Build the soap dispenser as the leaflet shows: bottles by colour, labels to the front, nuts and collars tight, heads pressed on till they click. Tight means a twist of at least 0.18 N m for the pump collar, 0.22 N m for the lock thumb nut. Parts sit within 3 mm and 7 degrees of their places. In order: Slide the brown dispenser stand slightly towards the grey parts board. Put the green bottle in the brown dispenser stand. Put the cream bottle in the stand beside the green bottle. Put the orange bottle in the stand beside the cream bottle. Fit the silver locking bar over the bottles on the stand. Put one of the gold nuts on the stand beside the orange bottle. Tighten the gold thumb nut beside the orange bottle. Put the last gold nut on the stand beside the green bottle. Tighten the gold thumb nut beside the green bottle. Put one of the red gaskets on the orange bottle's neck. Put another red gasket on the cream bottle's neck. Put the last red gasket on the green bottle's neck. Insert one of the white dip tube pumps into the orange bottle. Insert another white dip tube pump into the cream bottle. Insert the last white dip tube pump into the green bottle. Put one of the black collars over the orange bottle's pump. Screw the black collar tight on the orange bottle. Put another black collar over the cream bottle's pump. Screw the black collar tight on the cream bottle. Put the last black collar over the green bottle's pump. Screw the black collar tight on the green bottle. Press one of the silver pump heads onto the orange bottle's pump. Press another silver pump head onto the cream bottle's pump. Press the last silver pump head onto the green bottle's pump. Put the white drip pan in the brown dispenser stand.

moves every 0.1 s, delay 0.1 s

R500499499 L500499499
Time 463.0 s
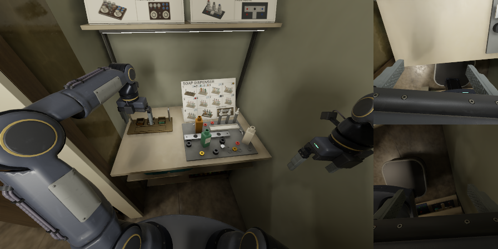C543 R600596302500600500600500495110e572537229 L442601360500600500600500494110e429540283 E504543

L498499496500499500500
L496500491500497500500
L492500481500494500500
L487499471500490500500
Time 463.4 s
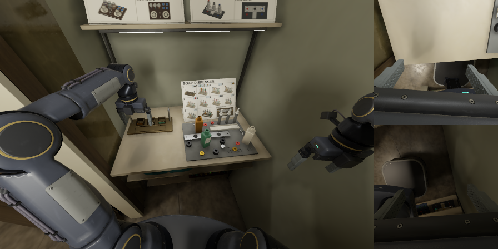C543 R600596302500600500600500495110e572537229 L441601357500600500600500499110e428540280 E504543

L481499460500486500500
L477500452500482500500
L474500446500480500500
L474500445500480500500
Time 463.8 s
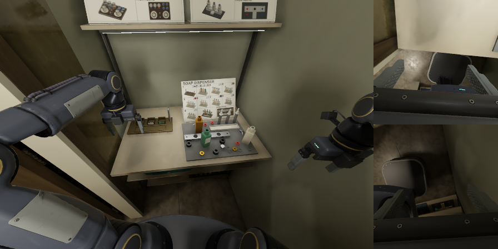C543 R600596302500600500600500495110e572537229 L434601342500600500598500518110e425538267 E504543

L474500445500480500500
R500500499 L474500444500480500500
L473500444499480500500
L474500445499480500500
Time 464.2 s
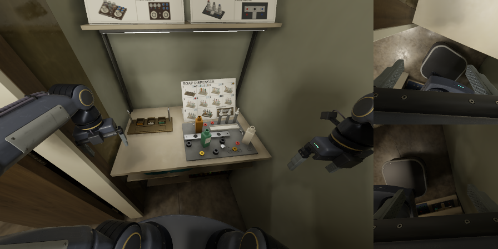C543 R600596302500600500600500495110e572537229 L423601319500600501589500545110e422539243 E504543

L474500446499480500500
L474500446499480500500
L476500450500482500500
L480500456500484500500
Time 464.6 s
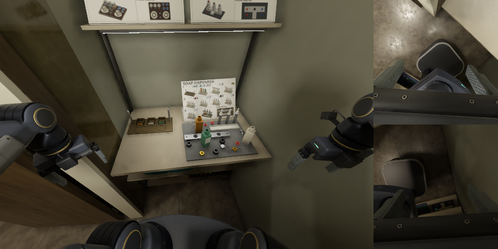C543 R600596302500600500600500495110e572537229 L413602297500600500573500568110e425544222 E504543

L485500468499489500500
L490500480499493500500
L495500490499496500500
L498499496
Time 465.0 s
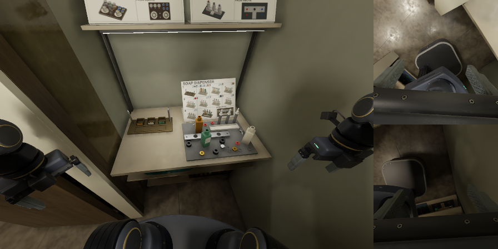C543 R600596302500600500600500495110e572537229 L408602285500600501562499578110e430548211 E504543

hold
hold
hold
R500498500 L500498500
R500492500e500493500 L500493500e498494499
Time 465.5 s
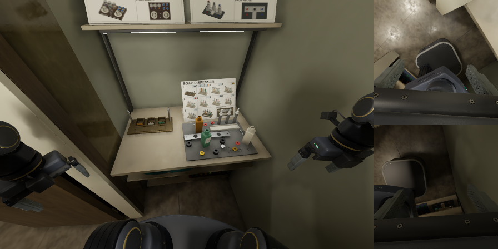C543 R600596302500600500600500495110e572537229 L408602285500600500561500579110e430549210 E504543

R500485500e500485500 L500485500e498486499
R500479500e500479500 L500479500e499479500
R500474500e500478500 L500474500e500478500
R500473500e500478500 L500473500e500477500
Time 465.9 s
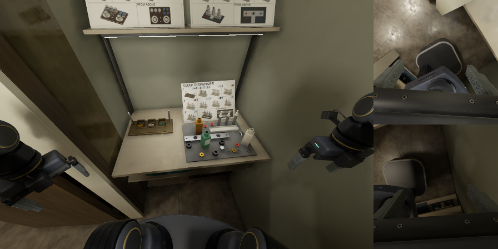C543 R600595302500600500600500495110e572537229 L408601285500600500561500579110e430549210 E504543

R500475500e500478500 L500475500e500478500
R500478500e500478500 L500477500e500478500
R500478500e500478500 L500478500e500478500
R500479499e500478499 L500479500e500478500
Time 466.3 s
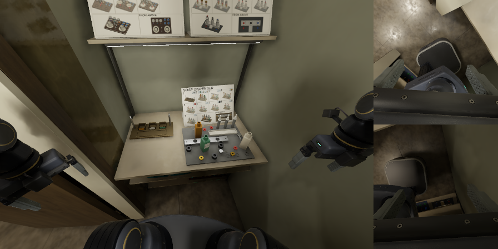C543 R600594302500600500600500495110e572537229 L408600285500600500561500579110e430549210 E504543

R500479499e500478499 L500479500e500478500
R500479500e500478500 L500479500e500478500
R500478500e500478500 L500478500e500478500
R500478500e500478500 L500479500e500478500
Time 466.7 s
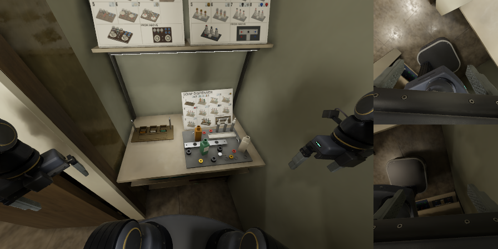C543 R600594302500600500600500495110e572536229 L408600285500600500561500579110e430548210 E504543

R500480500e500478500 L500480500e500478499
R500485500e499479500 L500485500e500480499
Re499487500 Le500487499
hold
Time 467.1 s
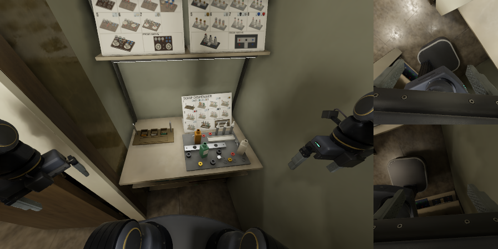C543 R600595302500600500600500495110e572537229 L408602285500600500561500579110e430548210 E504543

hold
hold
hold
hold
R500499500 B503502506
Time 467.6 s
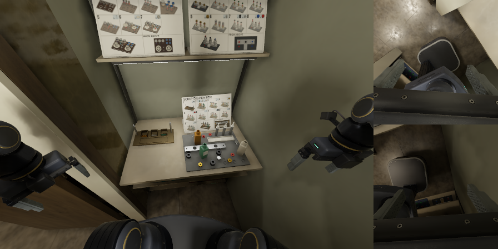C543 R600596302500600500600500495110e572537229 L408602285500600500561500579110e430549210 E504543

B508507518
B515514533
L498500502 B521520547
B526525558
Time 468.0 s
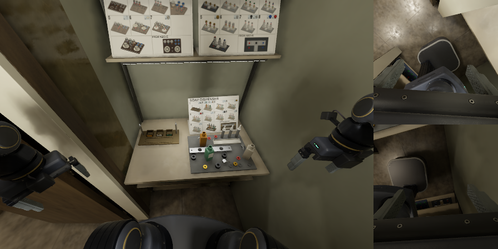C543 R600596302500600500600500495110e572537228 L408602285500600500561500579110e430549211 E504543

B529529569
B532532576
B533533579
B533533576
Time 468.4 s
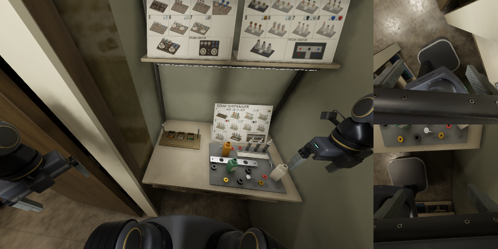C543 R600596302500600500600500495110e572537229 L408602285500600500561500579110e430549210 E504543

B530530571
B528528565
B523523554
B518517540
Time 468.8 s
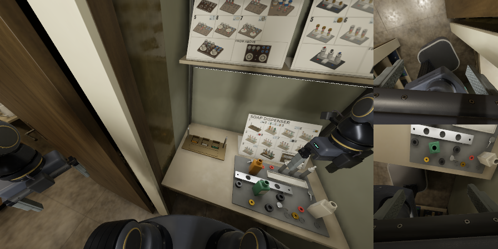C543 R600596302501600500600499495110e572537229 L408602285501600500561500579110e430549209 E504543

B511510526
hold
hold
hold
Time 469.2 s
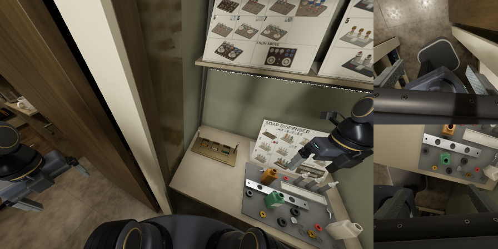C543 R600596302501600500600499495110e572537229 L408602285501600500561500579110e430549210 E504543

hold
hold
E497500
E480502
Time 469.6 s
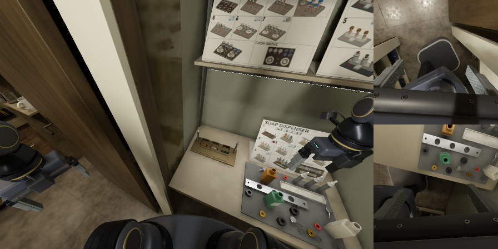C543 R600596302500600500600500495110e572537229 L408602285500600500561500579110e430549210 E504543

E451505
E415509
E385513
E367515
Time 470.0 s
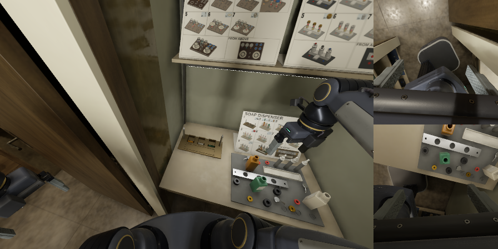C544 R583595321500600500599500515110e571537244 L398601265500600500544500590110e436548196 E492544

E366515
E382513
E412509
hold
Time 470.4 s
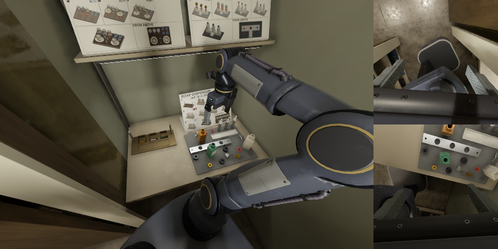C548 R526594351500600500577500563110e554535278 L395600209500600500492500600110e462547168 E462548

hold
hold
hold
hold
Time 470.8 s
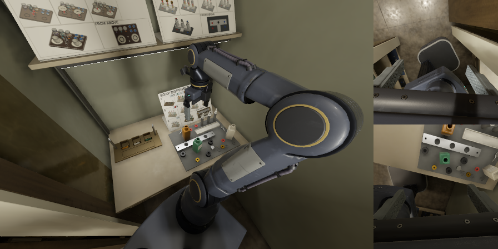C548 R510594353500600500569500573110e548535285 L399600196500600500480500598110e470547164 E455548

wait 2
R496503501500500500460
R489508502500501500460
R479516505500502500460
R469523508500503500500
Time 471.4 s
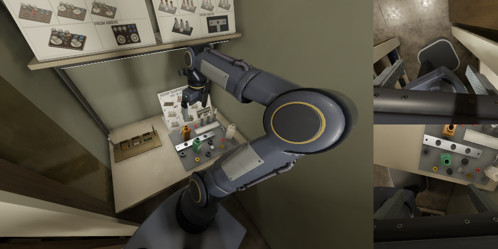C548 R507596354500600500569500572107e547535286 L399600195500600500480500598110e470547164 E455548

R459530511500504500469
R452535512500505500500
R448538513500505500500
R448538513500505500500
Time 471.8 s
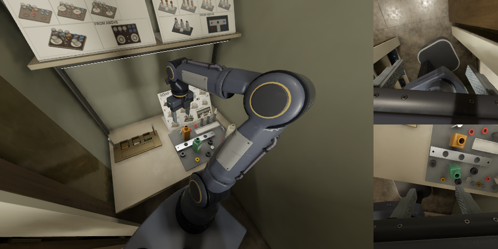C548 R488611359501600500574499567068e540535304 L399600195500600500480500598110e470547164 E455548

R447539513500505501500
R448539513501505501500
R448538513501505501500
R447539513501505501500
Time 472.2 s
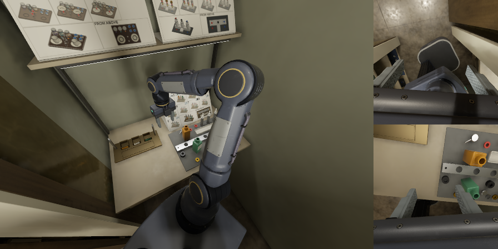C548 R469625363501600500578499562068e531539318 L399600195500600500480500598110e470547164 E455548

R447538513500505501500
R447539513500505500500
R449538513501505500500
R449538513501505501500
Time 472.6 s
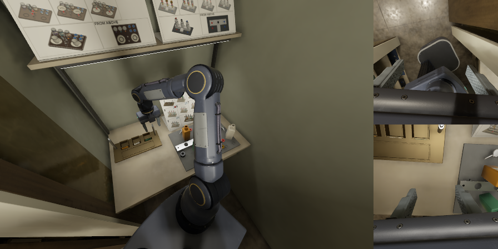C548 R447641368501600499582500557068e513548334 L399600195500600500480500598110e470547164 E455548

R448538513501505501500
R448538514501505501500
R449539514501505500500
R451539513501504500500
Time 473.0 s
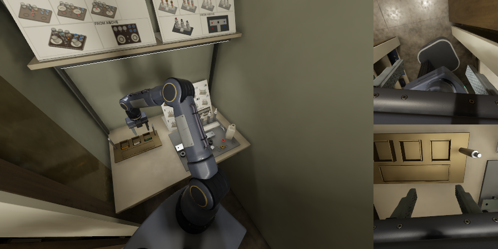C548 R426657373501600500586500551068e492562343 L399600195500600500480500598110e471547164 E455548

R457536511501504501500
R467531509501503501500
R479522507501502501500
R489515504
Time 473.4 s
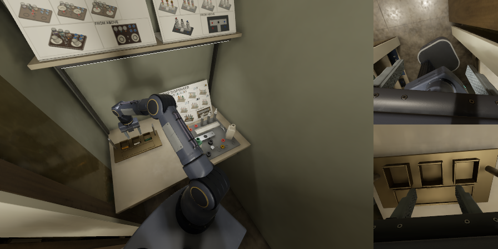C548 R409671376501600500589500546068e475580345 L399600195500600500480500598110e471547164 E455548

R496506503
hold
hold
hold
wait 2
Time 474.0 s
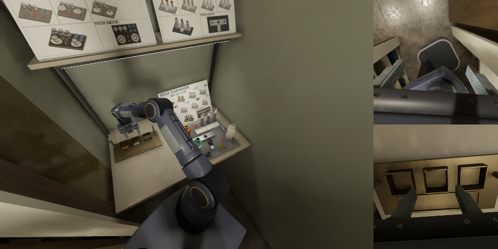C548 R407674377500600500589500546068e472584345 L399600195500600500480500598110e471547164 E455548

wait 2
R502503500500501500500
R502509500
R502518500e500512505
R501523500
R501524500
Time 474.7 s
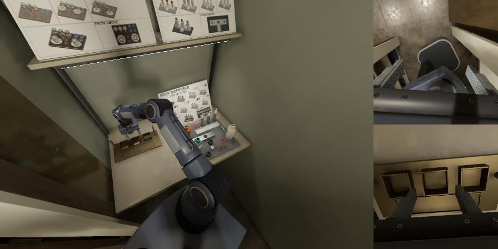C548 R408678377500600500589500545068e472586346 L399600195500600500480500598110e471547164 E455548

R501520500
R501516500500501500500
R501512500
R501506499
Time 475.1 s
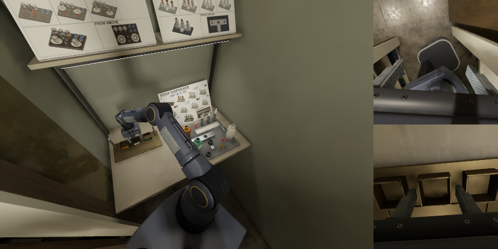C548 R408687377500600500589500545068e470592347 L399600195500600500480500598110e471547164 E455548

hold
hold
R501499500500500500460
R501499500500500500460
R500500500500500500460
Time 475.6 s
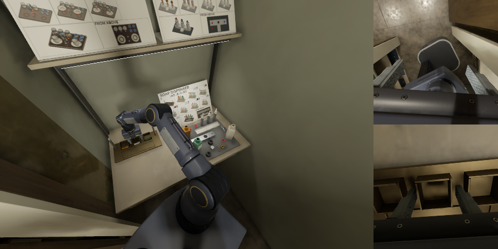C548 R408688377500600500590500544068e470593347 L399600195500600500480500598110e471547164 E455548

hold
R501499499500499501460
R502499500500500500490
R502499500500500500490
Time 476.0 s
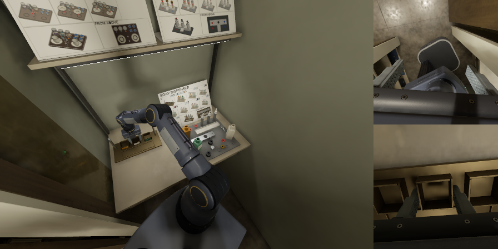C548 R408688377500600500590500545056e470593347 L399600195500600500480500598110e471547164 E455548

R502499500500500500490
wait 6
R506499500
R510499501
R514499502
R519499503
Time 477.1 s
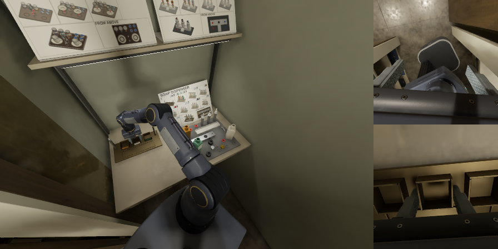C548 R408688377500600500590500545056e471592347 L399600195500600500480500598110e471547163 E455548

R522499504
R523499505
R523499505
R524499506
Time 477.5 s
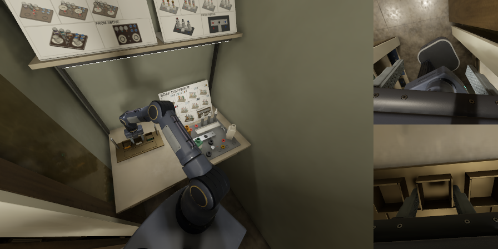C548 R412688378499600500590501544056e474590349 L400600195500600500480500598110e472547164 E455548

R523499506
R522499506
R518499506
hold
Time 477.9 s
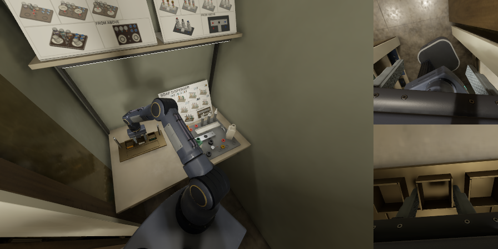C548 R417689378499600500590501543056e477587350 L400600195500600500480500598110e472547164 E455548

hold
hold
R504499501
R502499499500499500514
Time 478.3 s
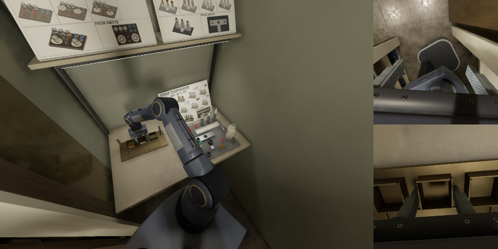C548 R418689379500600500590500544056e478587350 L399600195500600500480500598110e471547164 E455548

R501499499500499500512
hold
hold
hold
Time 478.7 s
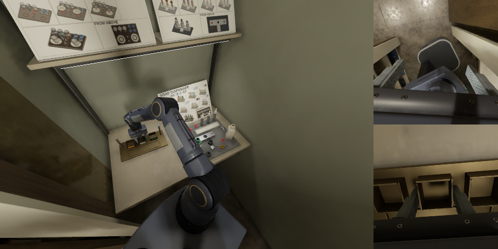C548 R418688379500600500590500544056e477587350 L399600195500600500480500598110e471547164 E455548

R501499500500499500500
R501498500
R501493499
R501487499
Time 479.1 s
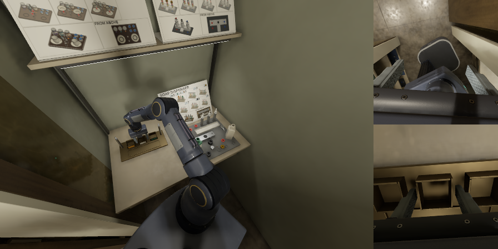C548 R418688379500600500589500545068e477587350 L399600195500600500480500598110e471547164 E455548

R503481499
R508478498500499500505
R522478495500498500500
R536479493500497500500
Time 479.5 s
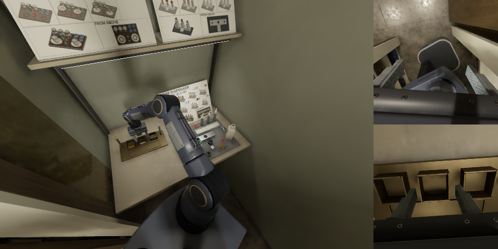C548 R420681378500600500589500545068e482579349 L399600195500600500480500598110e471547164 E455548

R550481491500497500500
R559481490500496500500e546465497
R564481488500496500500e550466494
R563482488499495500500
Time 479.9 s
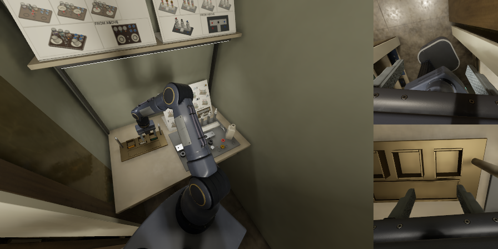C548 R441673375500600500587500550073e500565348 L399600195500600500480500598110e471547164 E455548

R563483488499495499500
R564483488500495499500
R564483487500496500500
R563483488499496500500
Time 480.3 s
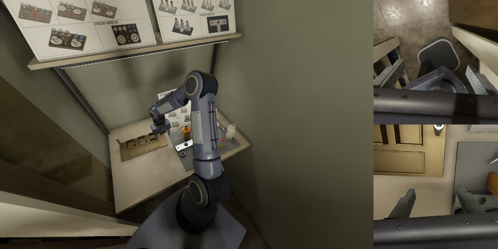C548 R463667371500600500583500555073e514555343 L399600195500600500480500598110e470547164 E455548

R564483488499496499500
R562484488500495499500
R562484488500495500500
R562484488500495500500
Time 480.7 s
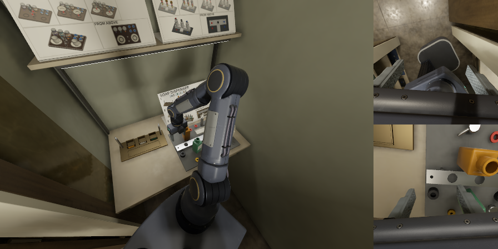C548 R492660366500600500579500561073e533544327 L399600195500600500480500598110e470547164 E455548

R555485490500496500500
R544488492500497499500
R531491494499498499500
R519495496
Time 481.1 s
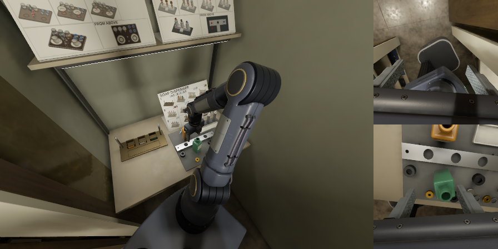C548 R513654363500600501576500565073e539539315 L399600195500600500480500598110e470547164 E455548

R510497498500499500500
hold
hold
hold
